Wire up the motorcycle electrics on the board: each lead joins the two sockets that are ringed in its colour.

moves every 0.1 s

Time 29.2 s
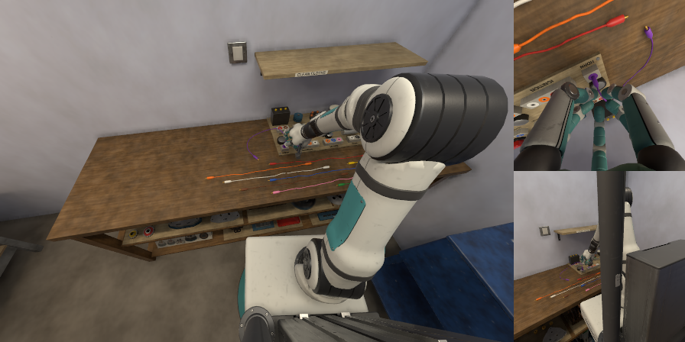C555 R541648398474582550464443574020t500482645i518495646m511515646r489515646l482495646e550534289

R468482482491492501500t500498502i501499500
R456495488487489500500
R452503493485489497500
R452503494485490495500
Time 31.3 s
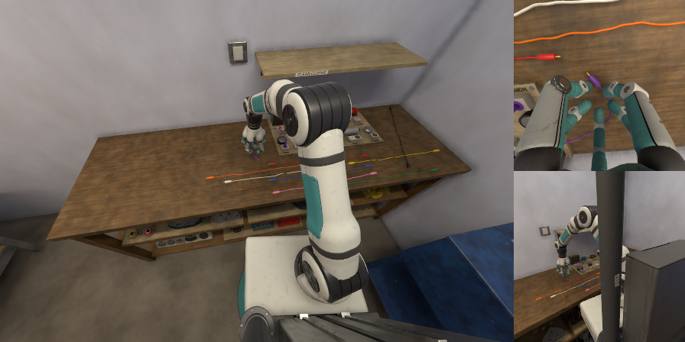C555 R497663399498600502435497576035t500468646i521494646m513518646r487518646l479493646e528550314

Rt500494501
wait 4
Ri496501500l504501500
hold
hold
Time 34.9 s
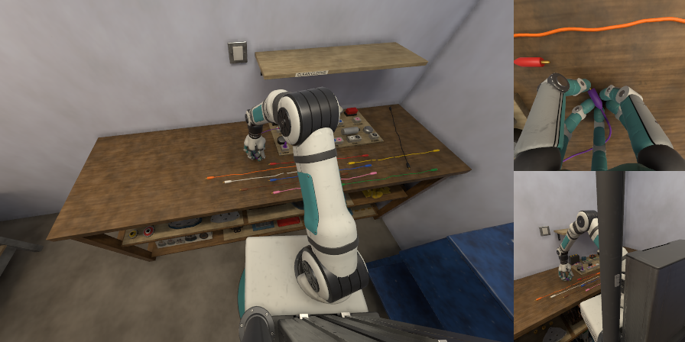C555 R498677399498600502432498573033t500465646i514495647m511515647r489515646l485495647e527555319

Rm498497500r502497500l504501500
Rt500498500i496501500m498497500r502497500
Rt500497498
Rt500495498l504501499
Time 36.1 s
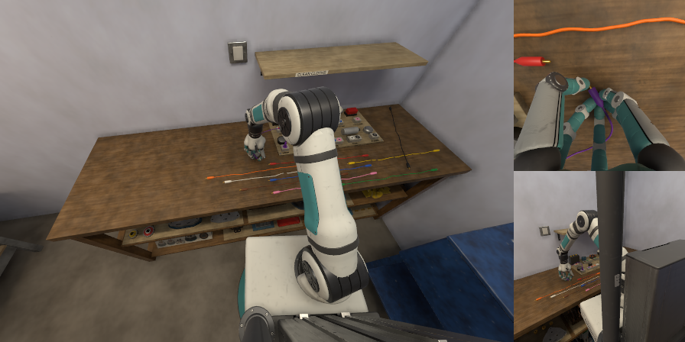C555 R498676399498600502432498573029t500463647i512497650m509512647r491512648l488496649e527554319

R501487499m499500499l508502496
R501485499r500500499
R501486500l508501496
R501491500
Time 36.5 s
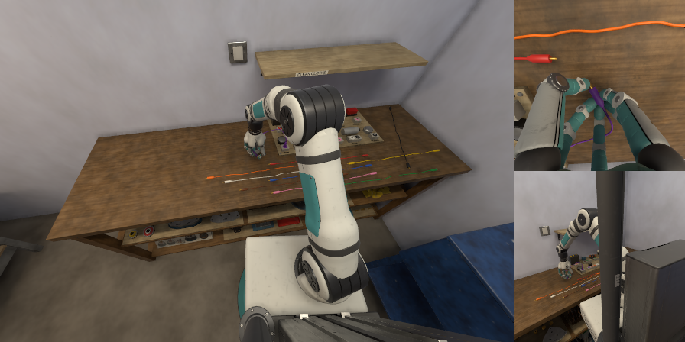C555 R498671399498600502432497573029t500463647i513497650m509512647r491512647l489497648e528552317

R501496499
hold
hold
Rt500504502m499499499l506502496
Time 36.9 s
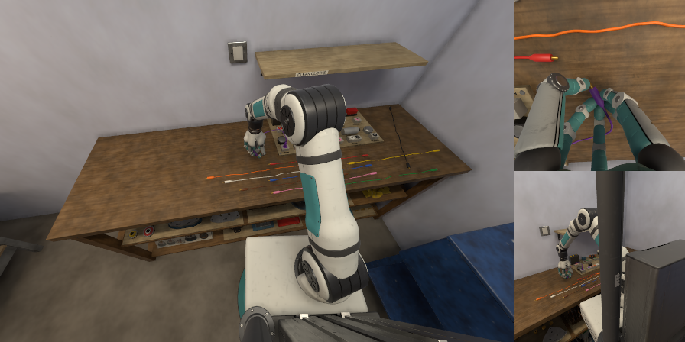C555 R498670399498600502432498573029t500463647i513497650m509512647r491512647l489496648e528552316

Ri496500499m498498499l508503496
Rt500504502m497497499
Rt500506501
Rt500508500i496501499m496497499
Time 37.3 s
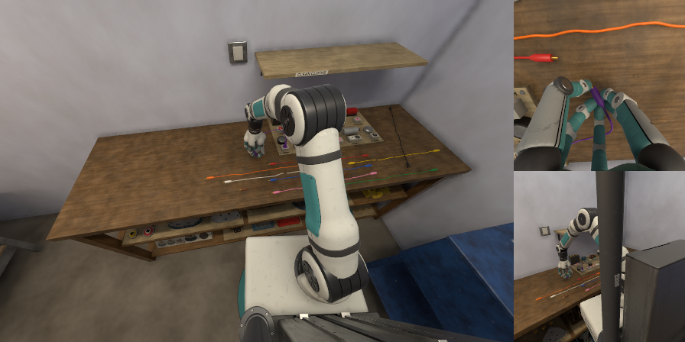C555 R498670399498600502432498573025t500468649i513497651m509512647r491512647l489497648e528552316

Rt500509499m496496498l508502496
hold
hold
hold
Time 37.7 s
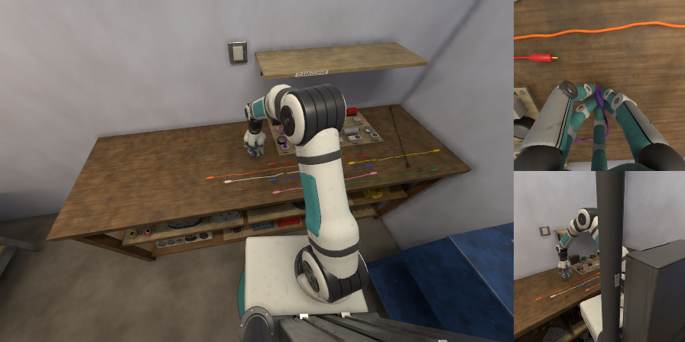C555 R498670399498600502432498573020t500475649i514498651m508511647r491512647l490496648e528552316

hold
R501497499t500505498i491500496m499498499r501499500l503502498
R501494499r503496500
R501491499
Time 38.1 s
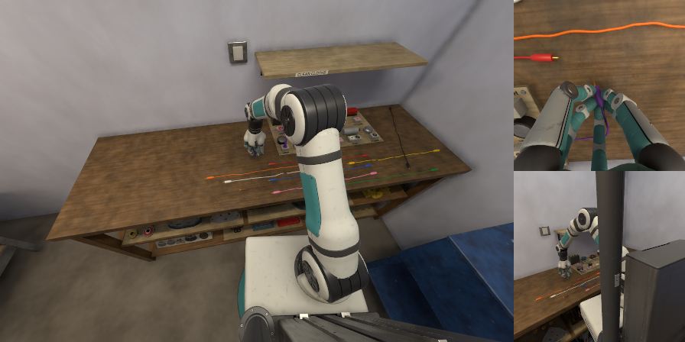C555 R498670398498600502432498573018t500477648i513499651m508511647r491512647l489496648e528552316

R501488499t500506497i487501494m497494497r503496497l508503495
R501487499t500513494i476505488m491486491r508489491l518506489
R501486499t500519490i467508480m486479484r513482484l527509482
R501485499t500518490i465509477m485478482r514481483l529510479
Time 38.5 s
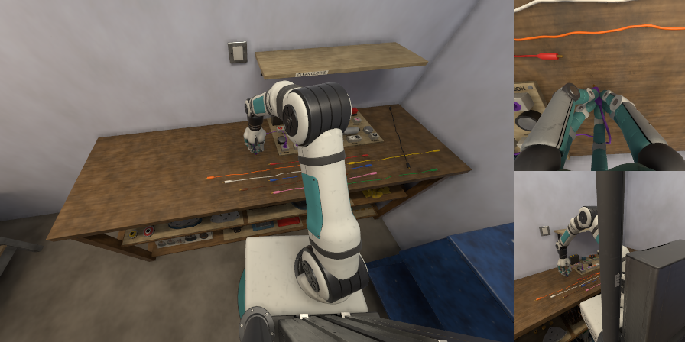C555 R498664398498600502432498573006t500485645i511499651m504508645r495507644l489497648e529550314

R500485500i466509476m488481483r512484486
hold
R501497499
Rm488481484
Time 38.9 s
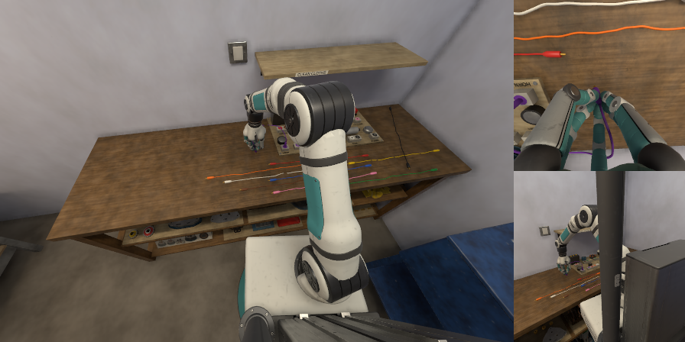C555 R498661399498600502432497573005t500486644i511501651m504508645r495506643l490497648e529549313

hold
hold
hold
hold
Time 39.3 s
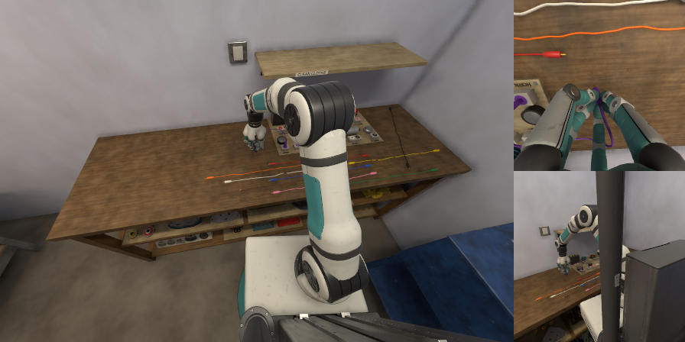C555 R498661398498600502432498573005t500486644i511500651m504508645r495506643l490497648e529549313

hold
hold
hold
hold
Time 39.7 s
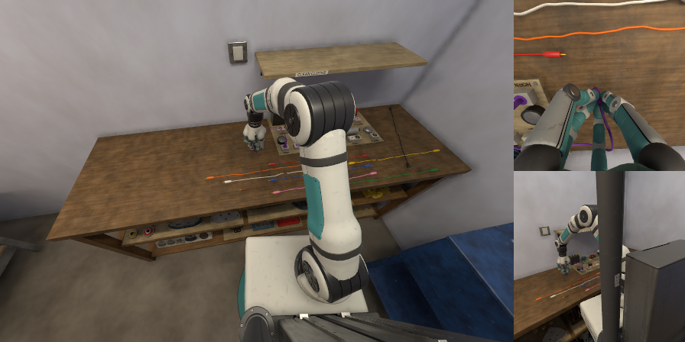C555 R498661398498600502432498573005t500486644i511500651m504508645r495506643l490497648e529549313

hold
R505493491t500512493i467506478m488482485r511486488l527510480
R510487482t500511494i469506480m489483487r510488490l525509482
R516487470t500510495i471505482m490485488r509489491l524509483
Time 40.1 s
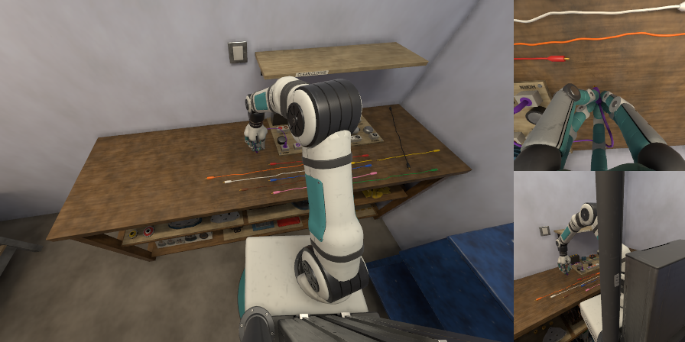C555 R500658395498600502432497573005t500486644i511500651m504508645r495506643l490497648e531546309

R521492461t500509495i472505482m491485489r509490491l523509484
R526494457i472505483m491486489r508490492l522509485
R531494460i473505483
R538494474501502500500i473505484m491487490r508491493
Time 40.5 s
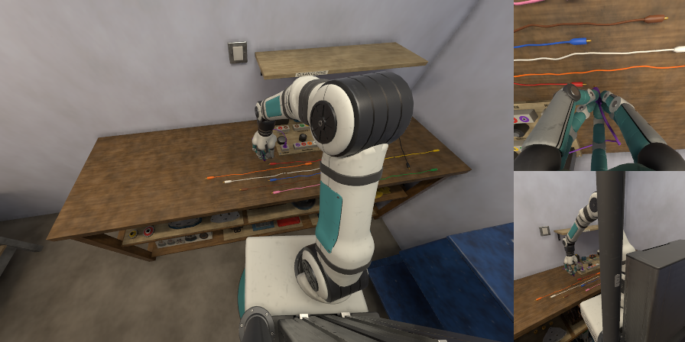C555 R510656379498600502432497573005t500485645i511500651m505508645r494506643l490497648e537537296

R545494492502505501500t500508495m492487490l521508485
R545495509504510503500i474505484
R542496520506514504500l521508486
R537497524507516504500t500508496r507491493
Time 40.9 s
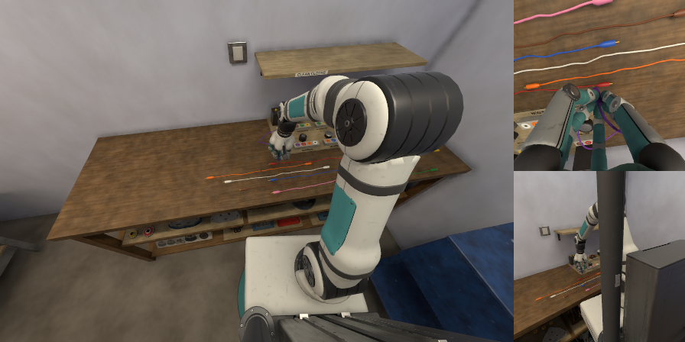C555 R528654381495599509442490581005t500485644i511500651m505508645r495506644l490497648e543535292

R533497523507516504500
R531497521507516504500
R530497520507516504500i474505485l521506486
R531497521508516504500
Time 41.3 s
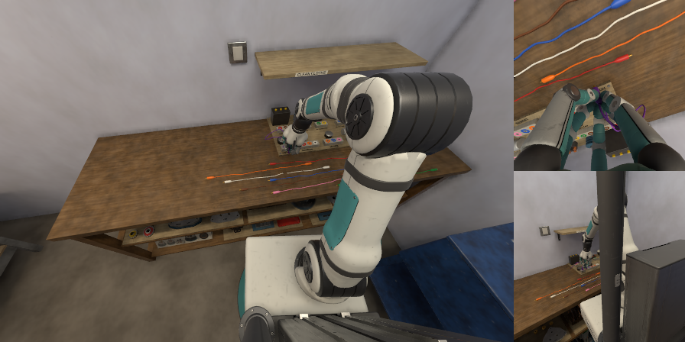C555 R540653390492598519462480590006t500485645i511500651m505508645r494506644l490497648e548535294

R531497523508516505500
R531499527507516505500
R530503530507515504500
R521508530505511502500
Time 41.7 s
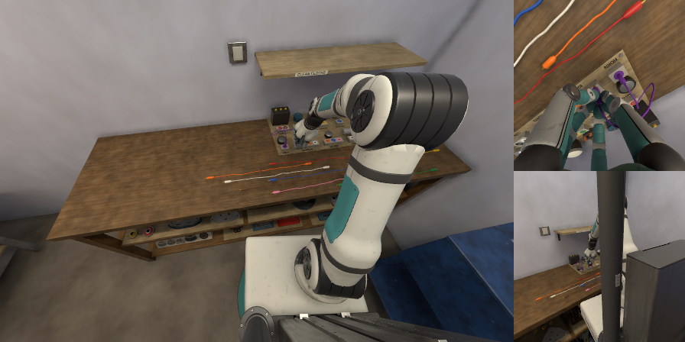C555 R554653404491594532488467594006t500485645i511500651m505508645r494506644l490497648e552538299

R511511528503506501500
R504511523
R501509517501501500500
R499505509
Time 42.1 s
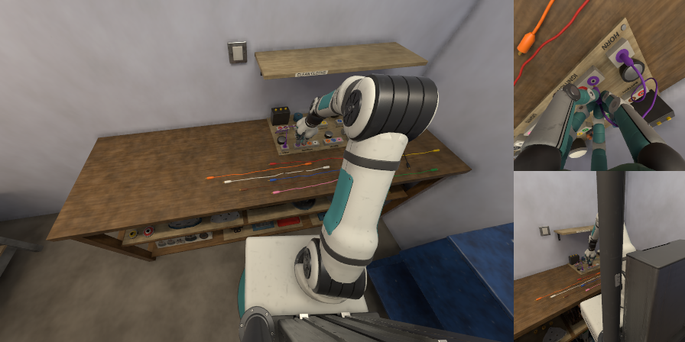C555 R557658414492593535494465593006t500485645i511500651m505508645r494506644l490497648e553543308

hold
hold
hold
R501502499499500501500t500510494i470506482m490485488r509489491l524508484
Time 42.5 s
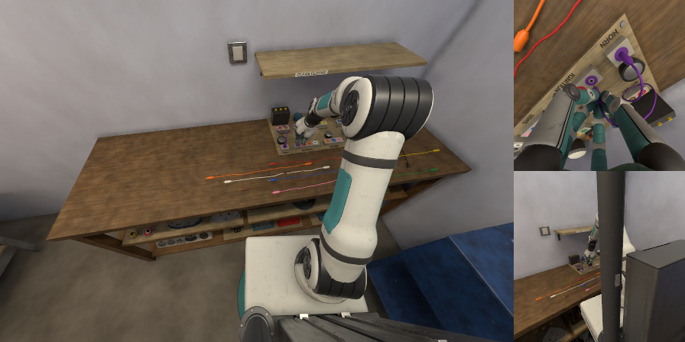C555 R557659415492593535494464593006t500485645i511500651m505508645r494506644l490497648e553543308

R502505499497500502500t500514492i466507477m488481484r512486487l528509479
R502506499497500502500i465508476m487481483r512485486
R501506499498500501500t500514492l529509478
R501504499
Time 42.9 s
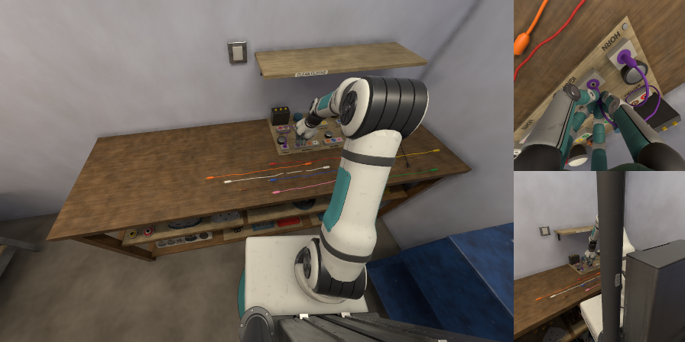C555 R557661415490594532495468594005t500486644i511501651m504508645r495506643l490497648e554545311

R501504499
R500503499
R500503499
R500503499
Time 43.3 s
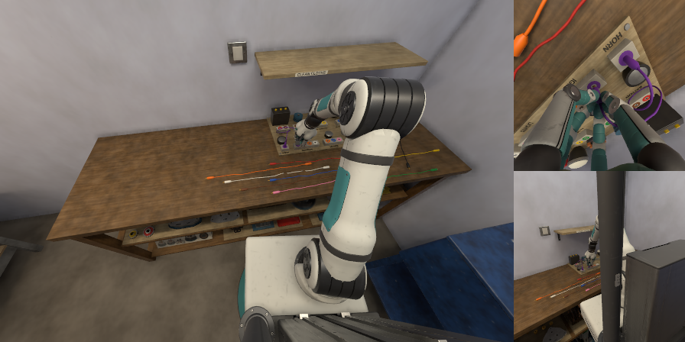C555 R557663415490594532495468594005t500486644i511501651m504508645r495506643l490497648e554546312

R500503499
R500503499
hold
hold
R500503499t500516490i461508471m485477479r514482483l532510474
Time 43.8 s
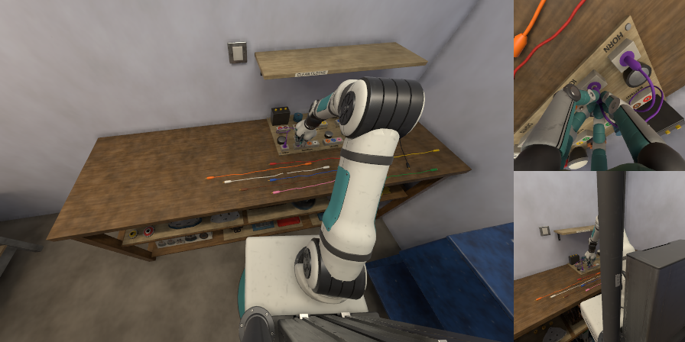C555 R557664415490594532495468594005t500486644i511501651m504508645r495506643l490497648e554546312

R500505499t500522485i453511460m481471470r518476474l539512464
R500507499t500523484i452511458m480471469r519475473l540513462
R500507499m480470468
R500508500
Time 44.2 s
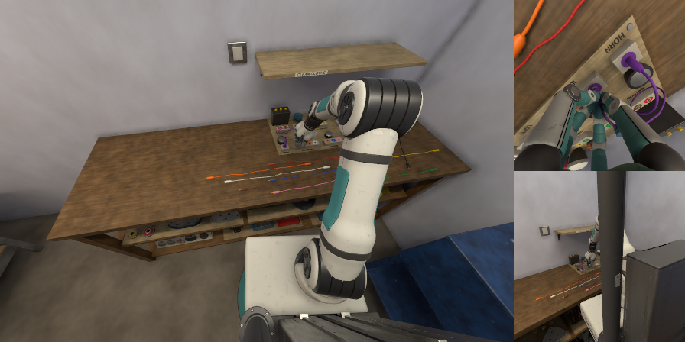C555 R557665415490594532495468594004t500487644i510502651m504508645r495506643l491498648e554547313

R500508500l540512462
R499509500
R499511500
hold
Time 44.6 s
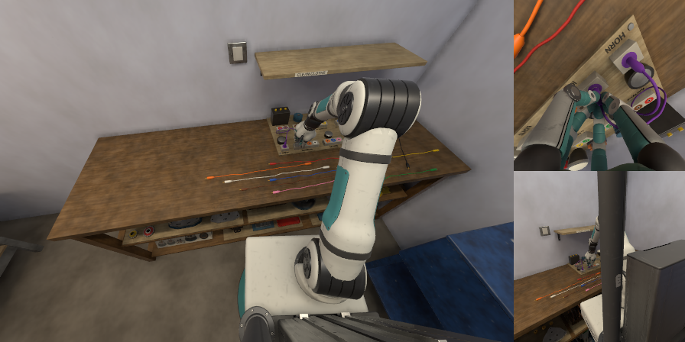C555 R557665416490594532495467594004t500488643i510502651m504509645r495506643l491498648e554547314

hold
R499507500
R500504499
R500501499
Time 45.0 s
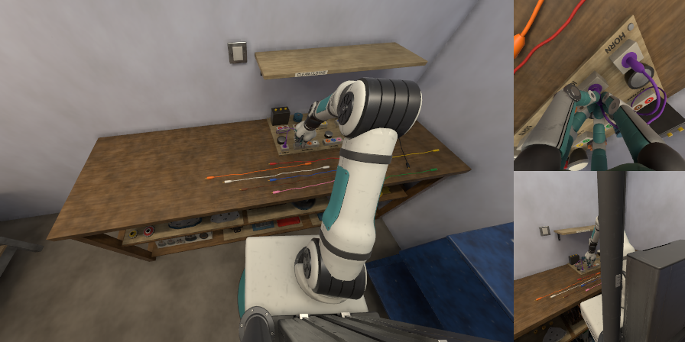C555 R557665416490594532495467594004t500487643i510502651m504509645r495506643l491498648e554547313

R500499499
hold
R500499499
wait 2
R500500499t500519486i457510463m483473472r517477476l536511466
R500501499t500510494i475504481m491485487r509489490l520506483
